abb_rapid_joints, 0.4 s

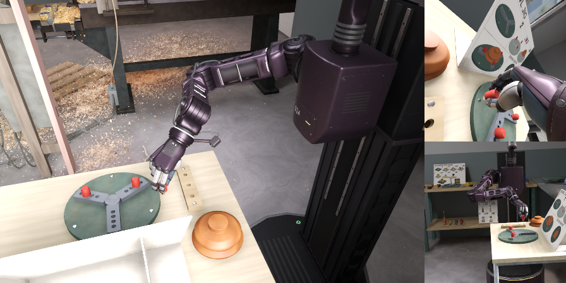R joints 67 29 -77 114 37 -64 33, 503 49 820, 28 1 -96, 62 76 19, 15, tips 13 25 104, 20 53 105, 5 54 105, -8 35 48, -18 34 43. Torso joints 535. Base. Camera 518 647 1389, -18 -78 -59, -98 22 1
MoveAbsJ [67.1,28.7,-76.9,113.5,36.7,-63.7,33.0], vmax, fine, tool0;
g_MoveTo 15.4;
Set_thumb [12.7,25.5,104.4];
Set_index [20.2,52.8,105.1];
Set_middle [5.5,54.1,105.4];
Set_ring [-7.9,34.7,48.1];
Set_little [-17.9,34.2,43.2];
Set_torso [534.6];
Set_base [0.0,0.0,0.0];

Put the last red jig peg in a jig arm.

MoveAbsJ [71.6,19.3,-77.0,85.7,48.7,-49.8,15.3], vmax, fine, tool0;
g_MoveTo 0.2;
Set_thumb [14.7,44.9,97.4];
Set_index [18.2,44.3,102.1];
Set_middle [4.8,44.6,101.9];
Set_ring [-8.6,36.2,46.6];
Set_little [-17.8,34.6,42.8];
